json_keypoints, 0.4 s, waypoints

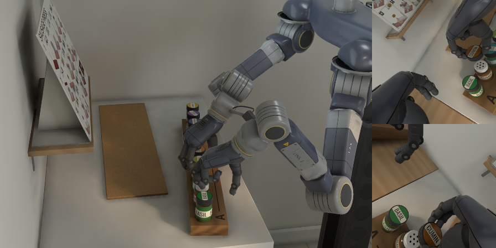R 484 204 1015, 0 0 -100, 95 31 0, 34, tips 15 22 124, 23 71 125, 5 71 125, -10 43 56, -22 42 51. L 476 370 1063, 0 0 -100, -83 55 0, 57, tips 15 -11 125, 24 -82 126, 6 -83 125, -10 -40 66, -21 -39 60. Base. Camera 759 1364 1772, -17 -87 -47, -98 18 3
{"right": {"points": [483.8, 204.3, 1135.3, 458.4, 196.1, 1015.2, 510.0, 212.8, 1015.4], "thumb": [14.7, 21.7, 124.0], "index": [23.3, 70.8, 125.3], "middle": [4.8, 71.1, 124.9], "ring": [-10.0, 42.9, 55.9], "little": [-21.9, 41.7, 50.8]}, "left": {"points": [476.1, 370.1, 1183.0, 444.2, 390.9, 1062.9, 508.2, 348.4, 1063.1], "thumb": [14.9, -10.6, 124.5], "index": [24.0, -82.3, 125.5], "middle": [5.7, -82.6, 125.0], "ring": [-9.9, -40.3, 65.7], "little": [-21.4, -39.1, 59.7]}, "base": [0.0, 0.0, 0.000]}

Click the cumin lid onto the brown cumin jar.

{"right": {"points": [475.8, 212.0, 1116.1, 457.6, 206.1, 996.0, 495.2, 218.5, 996.3], "thumb": [19.4, 61.0, 108.9], "index": [20.8, 48.6, 118.2], "middle": [5.7, 51.2, 117.2], "ring": [-10.1, 43.2, 55.8], "little": [-20.8, 39.9, 52.2]}, "left": {"points": [475.9, 370.0, 1182.7, 443.8, 391.2, 1062.6, 508.2, 348.4, 1062.7], "thumb": [14.9, -10.8, 124.5], "index": [23.9, -83.0, 125.5], "middle": [5.1, -82.5, 125.1], "ring": [-9.9, -40.4, 65.6], "little": [-20.9, -39.3, 58.2]}, "base": [-0.3, -0.2, 0.000]}
